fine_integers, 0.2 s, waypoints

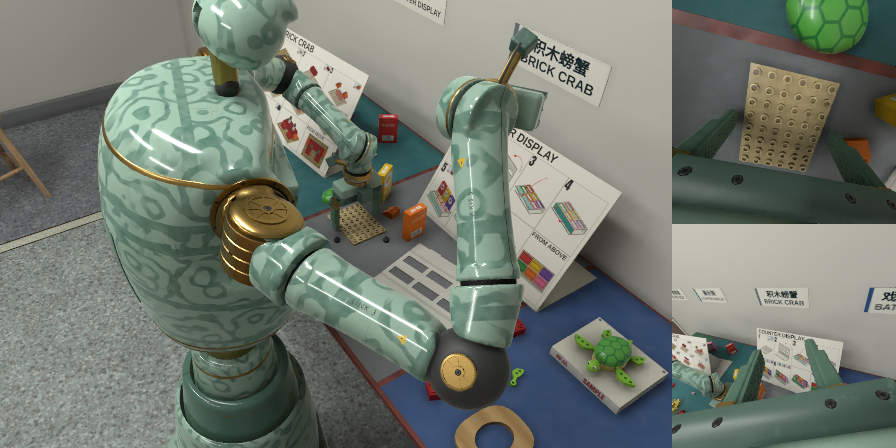R 465 -164 543, 68 66 -33, 70 -71 2, 50. L 359 218 23, 0 1 -100, 97 26 0, 108. Base. Camera 2 -819 956, 21 72 -66, 96 -29 0
46488,-16410,54284,-20909,-8795,-14960,4955,35854,21808,2314,-19157,-24875,-83,10845,0,0,0

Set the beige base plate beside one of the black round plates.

47655,-18552,50384,-21755,-8413,-14772,4449,36331,21945,5608,-20633,-23099,-780,10845,-9,4,1
